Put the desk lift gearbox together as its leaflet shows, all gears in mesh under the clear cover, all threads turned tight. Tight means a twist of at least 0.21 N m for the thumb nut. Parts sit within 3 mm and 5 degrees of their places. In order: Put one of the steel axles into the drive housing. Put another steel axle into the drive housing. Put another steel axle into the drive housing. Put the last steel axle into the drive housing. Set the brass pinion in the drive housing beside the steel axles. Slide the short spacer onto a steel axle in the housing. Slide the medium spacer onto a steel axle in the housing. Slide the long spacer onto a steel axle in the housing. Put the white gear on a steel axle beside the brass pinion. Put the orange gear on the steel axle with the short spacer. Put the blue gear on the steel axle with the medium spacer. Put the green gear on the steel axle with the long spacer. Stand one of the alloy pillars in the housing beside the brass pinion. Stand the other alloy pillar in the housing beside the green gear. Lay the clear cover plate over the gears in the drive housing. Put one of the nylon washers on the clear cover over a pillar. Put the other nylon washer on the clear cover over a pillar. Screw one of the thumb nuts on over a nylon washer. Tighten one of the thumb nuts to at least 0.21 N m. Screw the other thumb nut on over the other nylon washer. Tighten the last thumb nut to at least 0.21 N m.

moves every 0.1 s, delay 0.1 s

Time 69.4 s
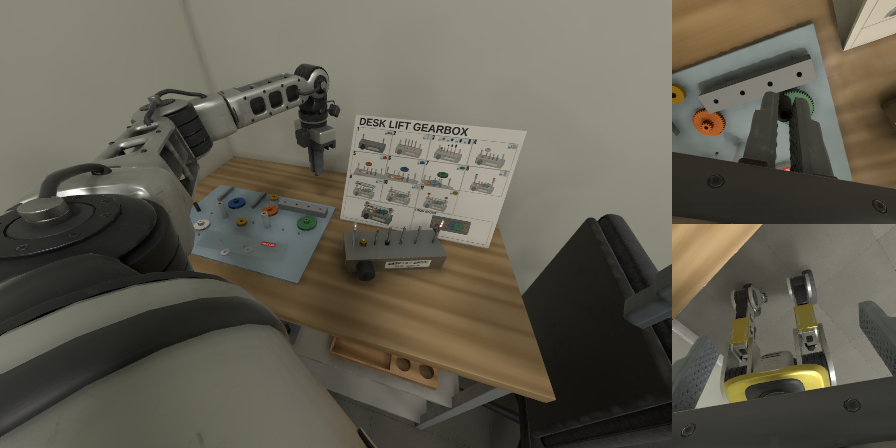C543 R566534255500600500571500429110e612503205 L489576388500600500564500423011e438529337 E545543

L515490487500506500500
L520493482500507500500
L527495477500510500500
L533498471499512500500
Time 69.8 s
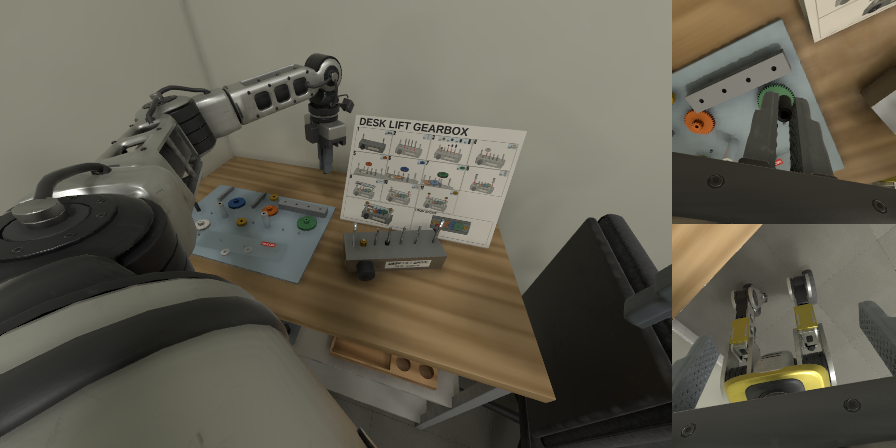C543 R566534255500600500571500429110e612503205 L496571382500600501556501417011e439529338 E545543

L537500467499514500500
L539501465500514500500
L540502465500514500500
L540502465499514500500e523498505
